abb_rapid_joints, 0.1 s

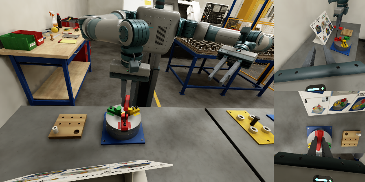R joints 88 14 -78 62 -97 99 44, 747 -89 235, 0 0 -100, 6 -100 0, 17. L joints 87 69 -80 119 -96 40 10, 658 247 353, 61 -57 -54, -68 -73 0, 32. Torso joints 820. Base. Camera 1147 -49 567, -83 -2 -56, -10 99 12
T_ROB_R: MoveAbsJ [88.1,14.3,-78.2,62.5,-97.0,99.0,44.2], vmax, fine, tool0;
T_ROB_R: g_MoveTo 17.2;
T_ROB_L: MoveAbsJ [87.2,69.0,-79.7,118.8,-96.3,40.4,10.2], vmax, fine, tool0;
T_ROB_L: g_MoveTo 32.5;
Set_torso [819.9];
Set_base [0.0,0.0,0.0];

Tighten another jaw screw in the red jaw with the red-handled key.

T_ROB_R: MoveAbsJ [88.6,14.5,-79.3,62.6,-95.9,98.2,9.7], vmax, fine, tool0;
T_ROB_R: g_MoveTo 0.0;
T_ROB_L: MoveAbsJ [87.2,69.0,-79.7,118.8,-96.4,40.5,10.3], vmax, fine, tool0;
